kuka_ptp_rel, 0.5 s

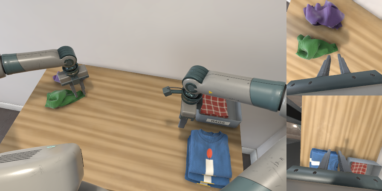R joints 116 43 -119 122 -79 71 -22, 506 -211 198, -1 0 -100, 100 8 -1, 31. L joints 83 50 -97 100 83 -79 92, 607 315 59, 0 0 -100, 67 -75 0, 30. Torso joints 714. Base. Camera 55 -149 961, 57 13 -81, 26 -97 2

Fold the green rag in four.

R: PTP_REL {A1 0.08, A2 0.02, A3 0.04, A4 0.02, A5 0.08, A6 0.06, A7 -0.02}
L: PTP_REL {A1 -1.80, A2 -0.76, A3 -1.65, A4 -1.27, A5 -1.33, A6 2.73, A7 6.60}
